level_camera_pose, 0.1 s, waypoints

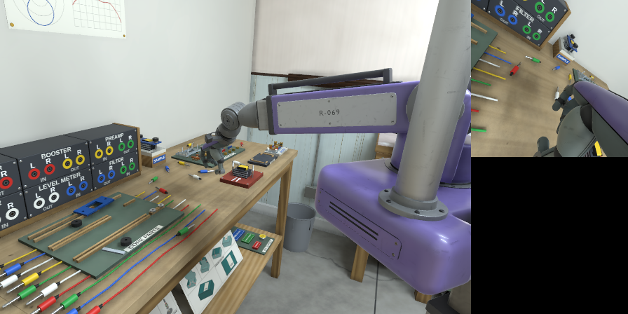R -59 371 937, 7 100 2, -63 3 78, 26, tips 16 16 107, 16 79 106, 6 36 87, -8 31 78, -18 32 70. Base. Camera 466, 2 32 95, 100 -5 0
R485593484507600502437503578026t500500500i500500500m500500500r500500500l500500500 B500500500

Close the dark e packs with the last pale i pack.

R471593461506600498458505591005t502516497i502489499m500500499
